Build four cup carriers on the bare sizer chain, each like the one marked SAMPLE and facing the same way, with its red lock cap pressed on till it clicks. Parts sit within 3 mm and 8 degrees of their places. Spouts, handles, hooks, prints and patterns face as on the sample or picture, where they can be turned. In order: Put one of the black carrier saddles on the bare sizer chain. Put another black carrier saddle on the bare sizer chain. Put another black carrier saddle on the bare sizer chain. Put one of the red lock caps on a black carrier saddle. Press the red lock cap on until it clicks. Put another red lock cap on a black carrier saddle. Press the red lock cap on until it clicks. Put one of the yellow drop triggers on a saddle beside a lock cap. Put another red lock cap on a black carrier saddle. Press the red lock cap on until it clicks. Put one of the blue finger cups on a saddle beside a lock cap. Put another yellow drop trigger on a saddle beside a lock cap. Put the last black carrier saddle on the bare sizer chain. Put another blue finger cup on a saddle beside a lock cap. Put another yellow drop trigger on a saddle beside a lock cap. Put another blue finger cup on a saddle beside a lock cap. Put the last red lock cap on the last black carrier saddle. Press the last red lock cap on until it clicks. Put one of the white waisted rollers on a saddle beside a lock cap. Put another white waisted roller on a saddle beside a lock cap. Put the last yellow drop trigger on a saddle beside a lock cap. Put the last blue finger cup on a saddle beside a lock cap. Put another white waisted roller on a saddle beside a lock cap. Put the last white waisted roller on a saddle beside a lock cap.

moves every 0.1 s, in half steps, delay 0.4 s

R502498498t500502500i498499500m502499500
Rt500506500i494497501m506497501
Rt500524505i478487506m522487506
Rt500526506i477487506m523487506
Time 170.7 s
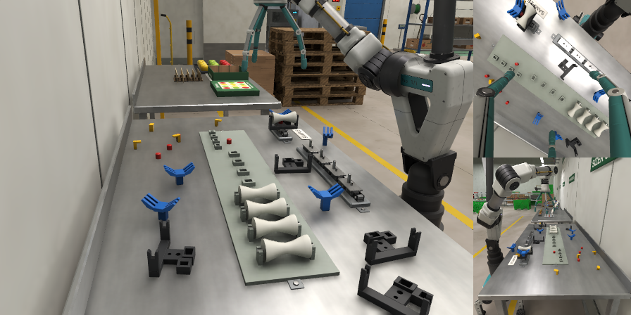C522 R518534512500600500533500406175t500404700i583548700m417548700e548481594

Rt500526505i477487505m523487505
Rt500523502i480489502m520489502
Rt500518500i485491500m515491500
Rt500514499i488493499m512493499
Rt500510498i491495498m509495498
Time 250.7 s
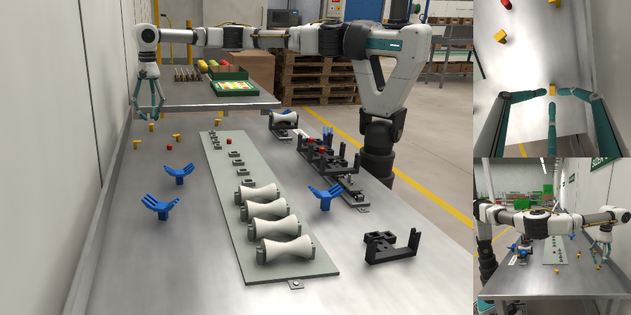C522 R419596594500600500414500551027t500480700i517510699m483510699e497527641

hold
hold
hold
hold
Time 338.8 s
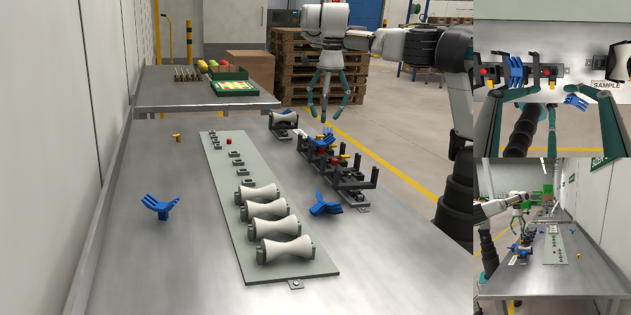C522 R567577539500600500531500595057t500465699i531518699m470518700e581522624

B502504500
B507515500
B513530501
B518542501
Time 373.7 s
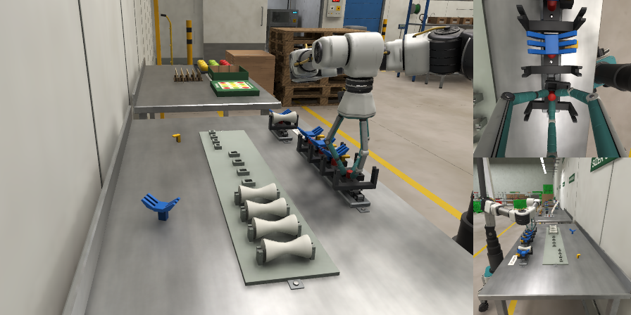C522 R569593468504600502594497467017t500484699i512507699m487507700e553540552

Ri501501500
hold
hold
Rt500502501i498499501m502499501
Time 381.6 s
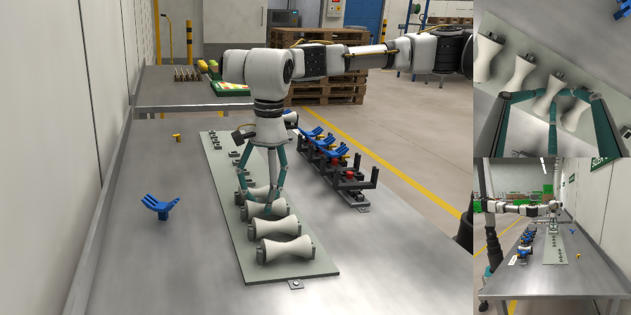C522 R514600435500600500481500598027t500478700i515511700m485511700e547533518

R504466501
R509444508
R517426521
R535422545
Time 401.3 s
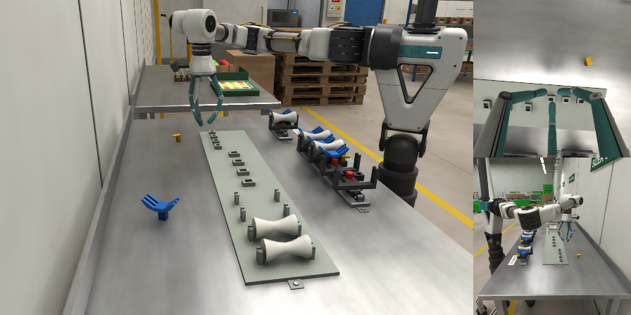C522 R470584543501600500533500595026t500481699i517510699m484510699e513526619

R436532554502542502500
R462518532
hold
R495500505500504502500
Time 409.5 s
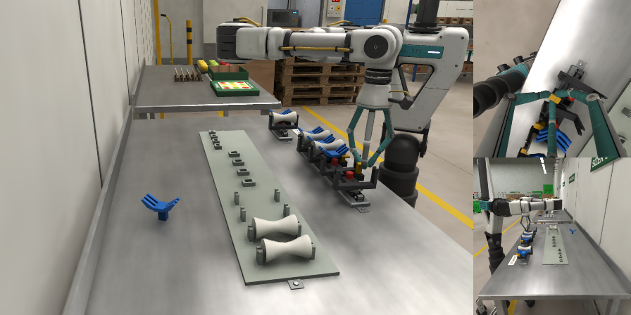C522 R580590473500600499401500488011t500490699i510507699m488507698e498520507

hold
Rt500504499i489496496m512496496
hold
hold
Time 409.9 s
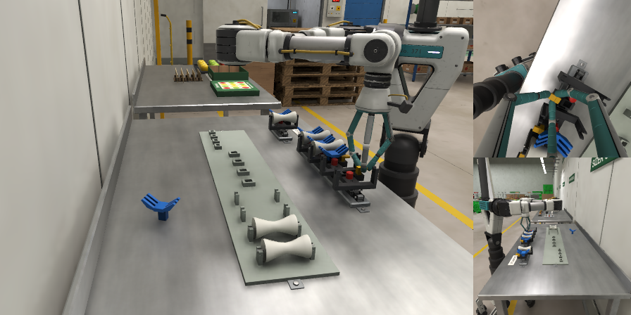C522 R580592473500600498401500488011t500490699i510507699m488507698e498521507

Rt500502499i494498498m506498498
Rt500500499i499500500m500500501
Rt500499500i501501500m499500500
R502494502t500498500i501501500m499501500
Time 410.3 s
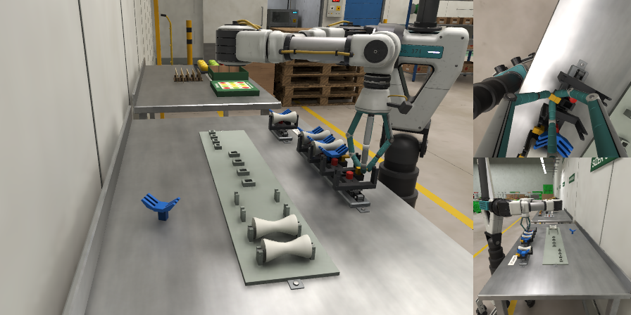C522 R580593473500600497401499488012t500490699i511507699m488507698e498522507

R502476502t500498500i502501499m499501499
R500456500t500497500i502501500m498502500
R490436496500502500500t500490500i507504500m492504500
R473430489500504500500t500485501i512507501m487507501
R439440479500510500500t500482501i516509501m484509501e473474564
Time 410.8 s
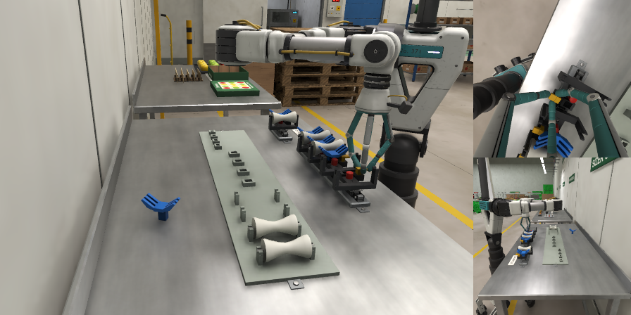C522 R580593473499600497401499488015t500488699i512508699m487508699e498522507

R404456467500514500500t500487500m490506500e464486587
R375472458500520500500t500493500i506503500e459498605
R362480453498524500500
R356486450498528500500
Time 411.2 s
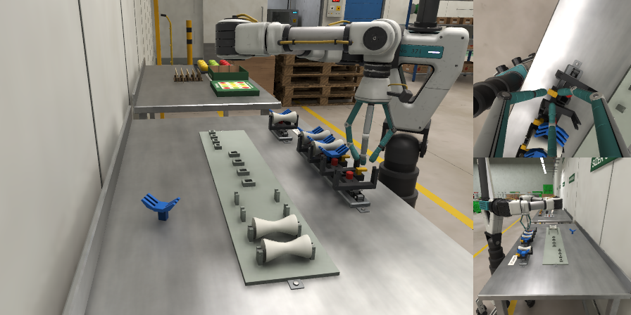C522 R578585473499600497401499489033t500478699i519512699m479512699e497518509

R354490450498532502500
R354494450498534502500
R354498450498536502500
R354502450498536502500
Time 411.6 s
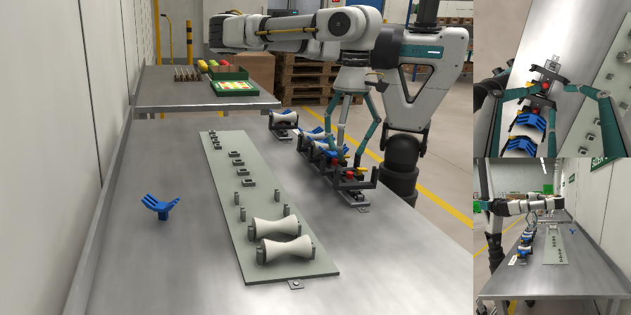C522 R561579467500600497400500498058t500465699i530518700m469518699e492516523

R354504450496538501500
R352508450496538501500e496504526
R354510450496538499500
R354512450496538499500
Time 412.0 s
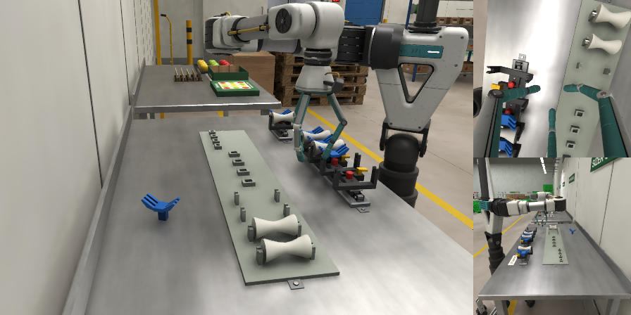C522 R538579458500600496401500516058t500465699i530518699m469518699e489518534

R354512450496538499500
R354516450496536501500
R354518450498534502500
R356520450498532502500
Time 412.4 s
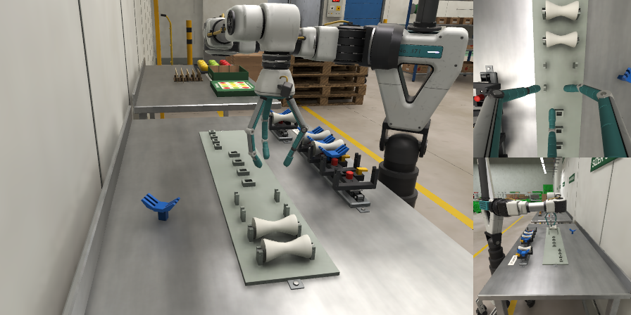C522 R515580450499600495407501536058t500465699i530518699m469518699e488519538

R356520450498530502500
R358520451496528501500
R364522454496524501500
R387522462498518502500
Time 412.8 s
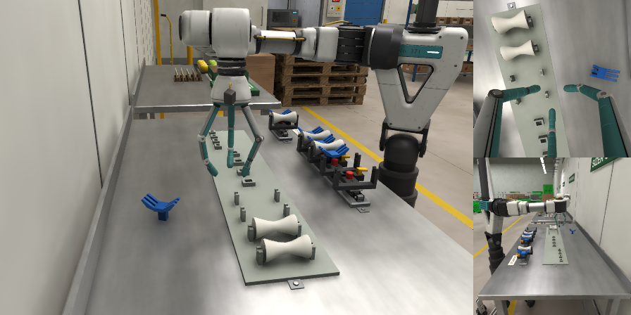C522 R492583442499600494415503553058t500465699i530518699m469518699e488520535

R416520471498512502500
R450512483
hold
hold
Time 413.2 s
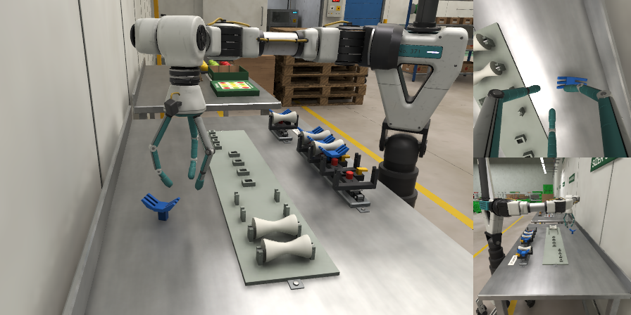C522 R469586434499600493425504566058t500465699i530518699m469518699e490522526

hold
hold
hold
R504510501
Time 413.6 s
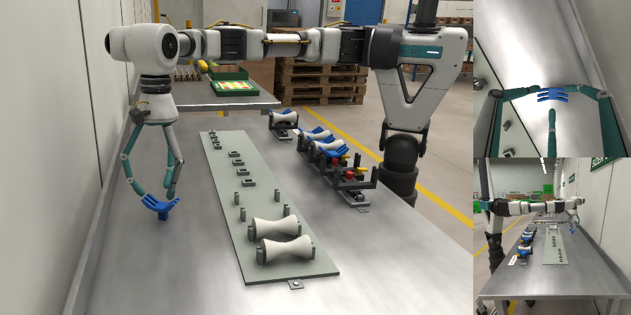C522 R458589430499600492428504570058t500465699i530518699m469518699e493522519

R504524501
R504538501
R504542501
R504538501
R504528501
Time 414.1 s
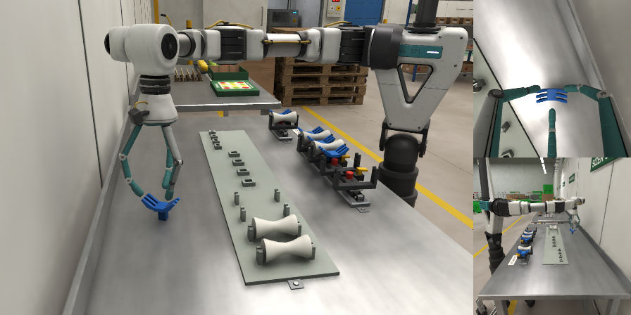C522 R457590430498600492428504570058t500465699i530518699m469518699e493523519

R504518501
hold
hold
hold
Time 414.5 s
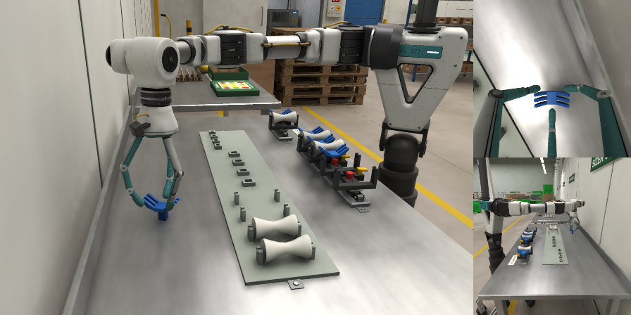C522 R458596430498600492428504570058t500465699i530518699m469518699e493525520

hold
Rt500505500i495497500m504497500
Rt500511500i490494500m509495500
Rt500512500i490494500m510494500
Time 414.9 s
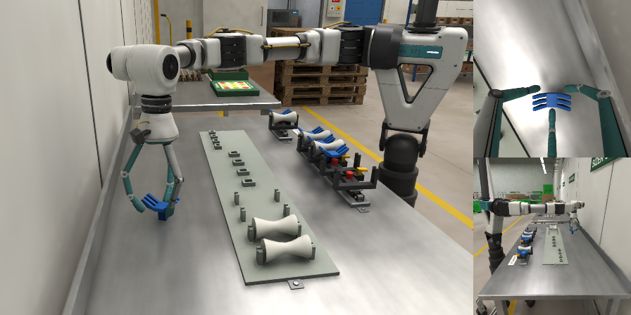C522 R458599430498600492428504570058t500465699i530518699m469518699e493527520

Rt500512500i490494500m510494500
Rt500501499i497499499m503498499
Rt500503498i493497497m509494497
Rt500504498i492498497m512492496
Rt500508498i491497497m514492496
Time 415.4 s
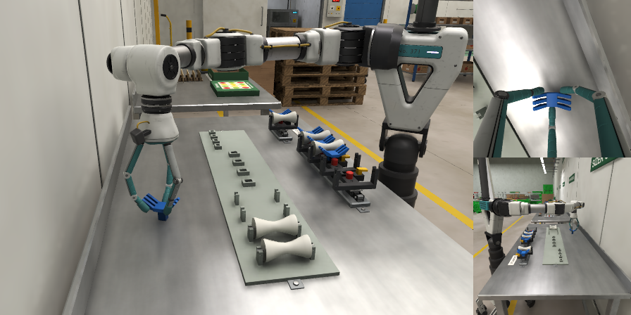C522 R458599430498600492428504570040t500475700i522512700m475515700e493527520

R506486503i491499498
R510466504m512493497
R529450511t500505499
R559442521500496500500e489474530
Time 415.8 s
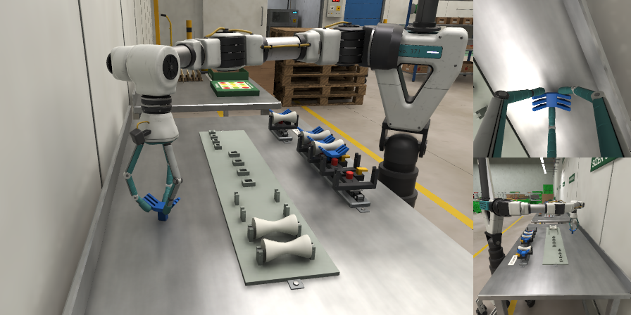C522 R458599430498600492428504570037t500476699i520510699m475514700e493527520

R592446532502494500500i491500498
R618448543502492500500
R634454548502490500500
R641456551500488498500t500506499i492495498
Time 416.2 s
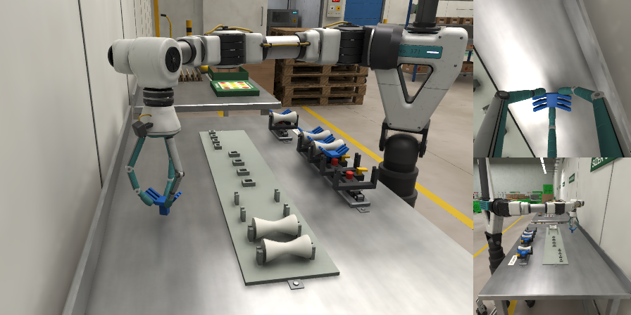C522 R460594431498600492428504569036t500477698i519510698m475515700e492525521

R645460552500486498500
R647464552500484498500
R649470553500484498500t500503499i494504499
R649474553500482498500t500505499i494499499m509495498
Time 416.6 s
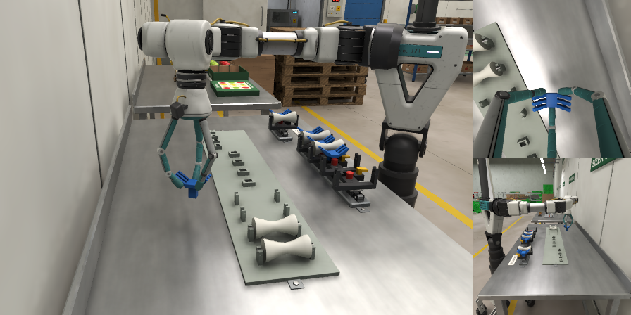C522 R477587437498600492425503566036t500478698i519511698m474514700e490521530

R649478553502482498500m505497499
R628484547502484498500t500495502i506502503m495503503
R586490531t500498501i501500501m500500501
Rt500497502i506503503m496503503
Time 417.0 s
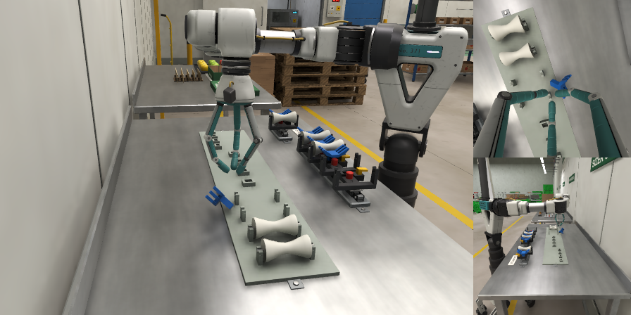C522 R499581444498600491420504560018t500483697i511508697m486508697e488520538

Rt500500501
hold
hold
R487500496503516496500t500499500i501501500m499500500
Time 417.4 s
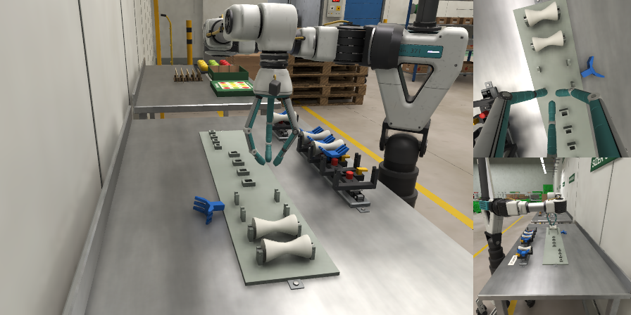C522 R517579451499600492416504553019t500482698i512507698m486508698e488520539

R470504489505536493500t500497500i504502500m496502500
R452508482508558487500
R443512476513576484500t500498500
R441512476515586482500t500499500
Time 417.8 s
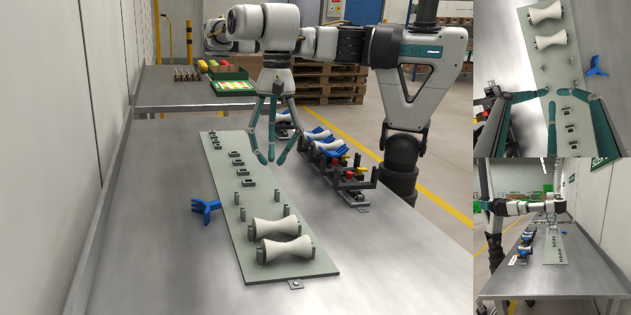C522 R518579451500600492415504553023t500482699i515509700m485509700e488520539

R443512476519592483500
R445512478521594485500
R447512479522594488500
R449514479526594490500
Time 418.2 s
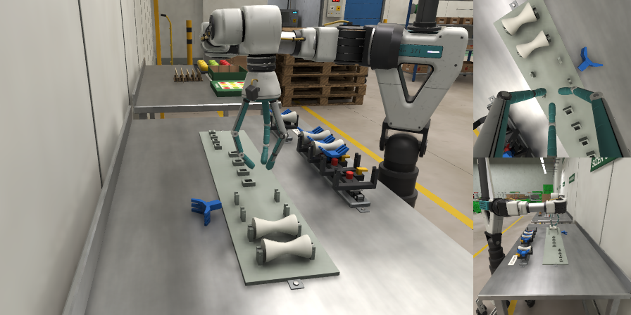C522 R511581449505600497436506577031t500479699i519511700m481511700e488521538

R451516479528594491500e512502455
R452518482530594493500
R451520481532594493500
R449520481533592496500
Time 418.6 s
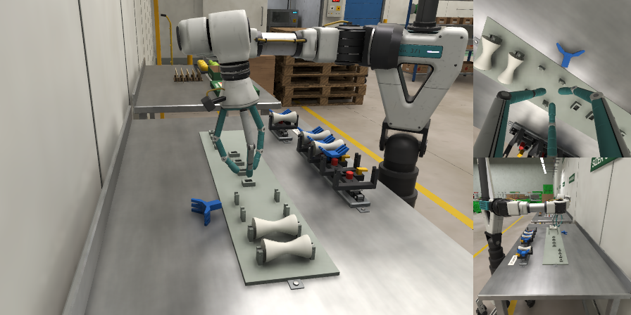C522 R503583445514599503481499598031t500478699i519511700m481511700e489522532

R447524479535592496500
R443526476537590498500
R439530475536586500500
R445534478532572502500
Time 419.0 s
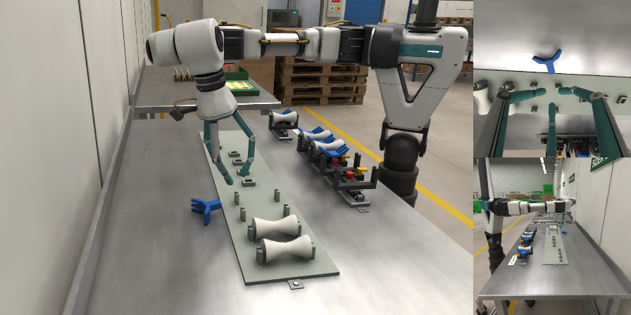C522 R495586443522597510531483593031t500478699i519511700m481511700e491523525

R454532482526554503500
R471524491516534503500
hold
hold
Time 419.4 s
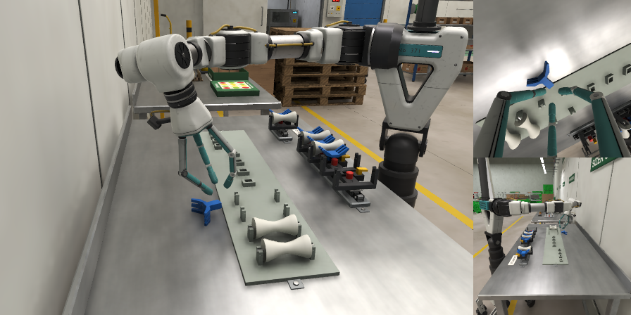C522 R486591439531594517569466564031t500478699i519511700m481511700e495524513

hold
hold
hold
hold
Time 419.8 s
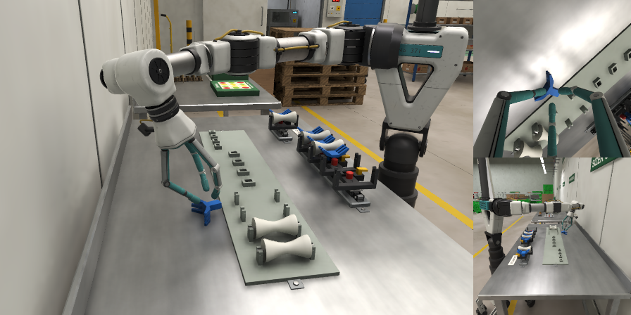C522 R481595437534592519580461546031t500478699i519511700m481511700e501526503

hold
R508496503
hold
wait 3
R504508503t500501500i498499500m502499500
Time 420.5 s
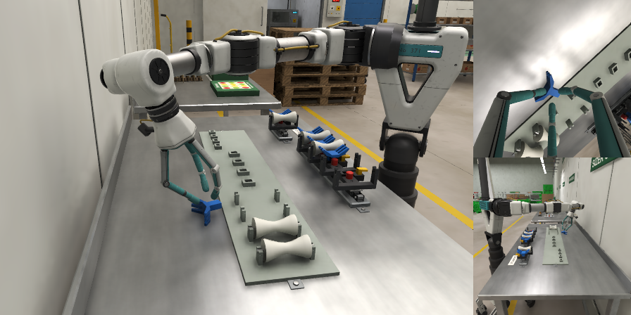C522 R481595437534592519580461545031t500478699i519511700m481511700e501526503

R504520503i499499500m501499500
R504528503
R504532503
R504528503
R504526503
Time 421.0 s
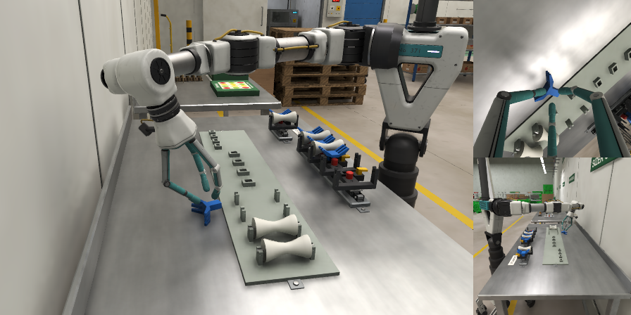C522 R482595437534592519580461546031t500478699i519511700m481511700e500527503

R504520503
R504516503
hold
hold
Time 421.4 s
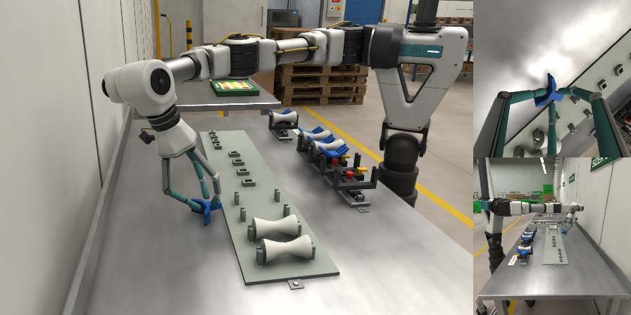C522 R482600438534592519580461546029t500479699i518510700m482510700e500529503

hold
hold
Rt500503500i497499500m503498500
Rt500508500i495497500m505497500
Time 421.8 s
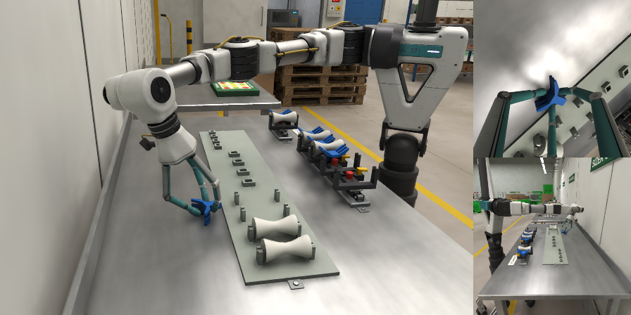C522 R481603438534592519580461546029t500479699i518510700m482510700e501531503

Rt500505500m505497500
Rt500505500i495497500m505497500
Ri496498499m504498499
Rt500505498i491496497m509496497
R504496501t500507497i488494495m512494495
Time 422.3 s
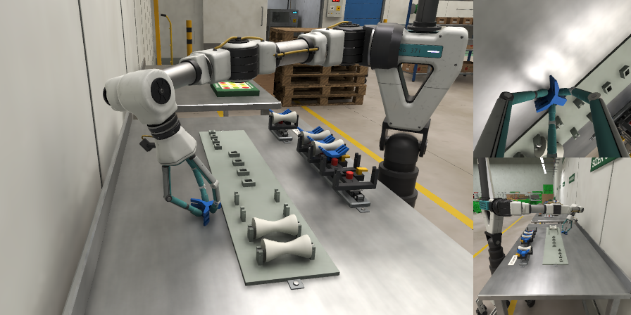C522 R481603438534592519580461546020t500485699i515508700m485508700e501531503

R504488501
R504480501
R504470503
R506466503
R506466503
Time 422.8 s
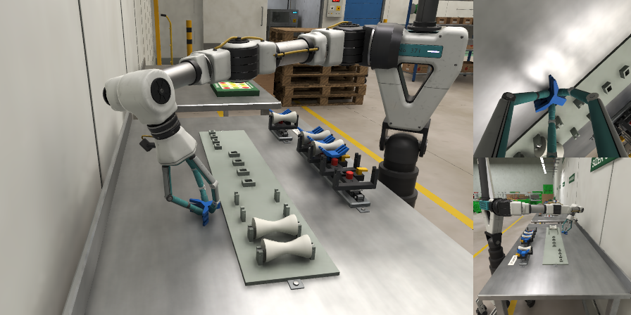C522 R481603438534592519580461546015t500488699i513507700m487507700e501531503

R506468503
hold
R504486503
hold
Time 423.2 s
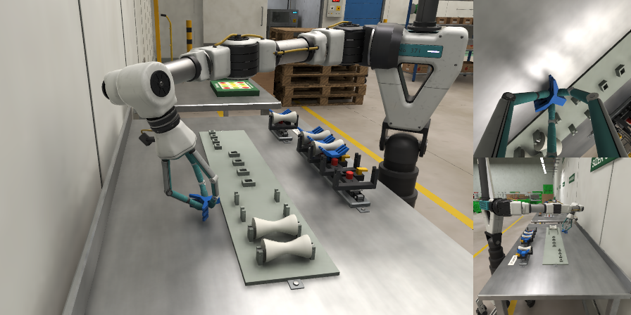C522 R481599438534592519580462546015t500488699i513507699m487507700e500529503

hold
hold
R508484514494496501500
R513474531486492500500
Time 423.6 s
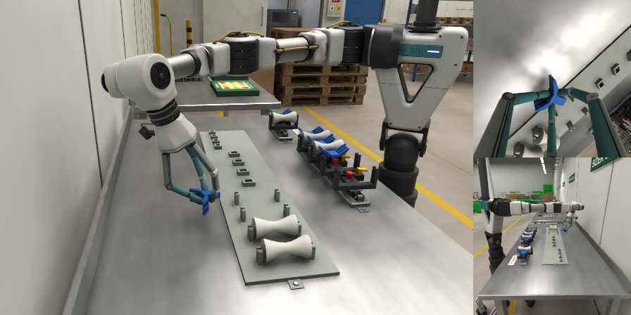C522 R482597438534592519580461546015t500488699i513507699m487507700e500527504

R521468554469484501500
R528472572457478501500
R533476581447472501500
R535480581443470502500
R533484579442468504500
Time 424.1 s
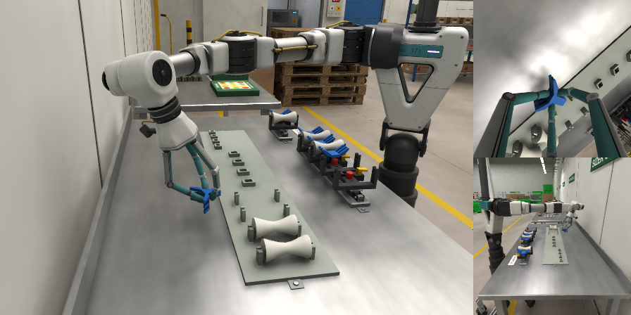C522 R482595439533593517580463548015t500487699i513507699m487506700e498527508

R532486575442468508500
R530488570441468510500
R529490568441468512500
R529490566440468516500
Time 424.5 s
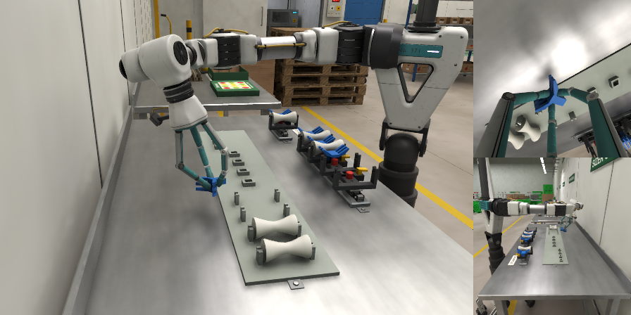C522 R485592449531595498572478565015t500488699i513507699m487506700e488528536

R527494564442468518500
R527494564442470520500
R527498564443470523500
R527500564443472525500i489496496m511496496e563466641
